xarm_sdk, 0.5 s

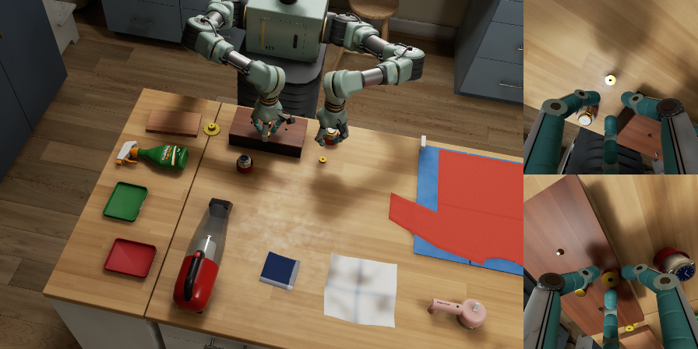R 498 31 88, 0 0 -100, 58 -81 0, 33, tips 0 -25 146, 22 12 147, -21 12 147. L 509 232 125, 0 0 -100, 87 -49 0, 33, tips 0 24 146, 21 -12 146, -21 -12 146. Base. Camera 1658 226 1439, -59 -10 -80, -22 98 3
right.set_servo_cartesian([498.1, 31.4, 87.7, -179.9, 0.0, 35.5])
right.set_gripper_position(197)
right.move_thumb(0.0, -24.6, 146.4)
right.move_index(21.6, 12.1, 147.0)
right.move_middle(-20.8, 12.0, 146.7)
left.set_servo_cartesian([509.0, 232.4, 124.5, -180.0, 0.3, 60.4])
left.set_gripper_position(194)
left.move_thumb(0.0, 24.1, 146.2)
left.move_index(21.3, -12.0, 146.3)
left.move_middle(-20.9, -12.2, 146.3)
base.move(0.0, 0.0, 0.0)

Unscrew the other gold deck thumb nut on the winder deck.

right.set_servo_cartesian([497.8, 32.0, 87.2, -179.9, -0.4, -33.9])
right.set_gripper_position(199)
right.move_thumb(0.0, -24.7, 146.3)
right.move_index(21.8, 12.3, 147.0)
right.move_middle(-21.2, 12.1, 146.7)
left.set_servo_cartesian([509.0, 232.5, 124.7, -180.0, 0.3, 60.4])
left.set_gripper_position(193)
left.move_thumb(0.0, 24.2, 146.2)
left.move_index(20.7, -12.0, 146.2)
left.move_middle(-21.7, -12.3, 146.3)
base.move(0.0, 0.1, 0.0)
